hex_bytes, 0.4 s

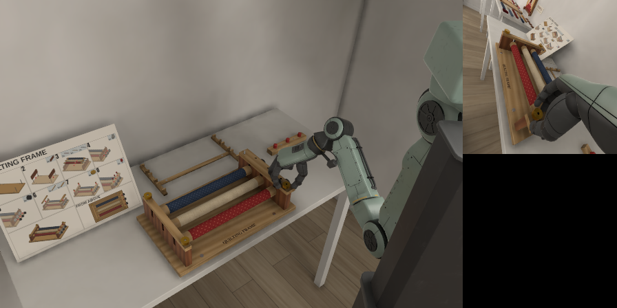R 221 924 988, -2 100 0, -99 -2 15, 33, tips 19 30 148, 31 82 150, 8 82 150, -13 50 74. Base. Camera 1871, 2 63 78, 100 -4 0

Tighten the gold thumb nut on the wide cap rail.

7D58BE8027C88057FFBC28008008008008008008008008008007F5829800800800
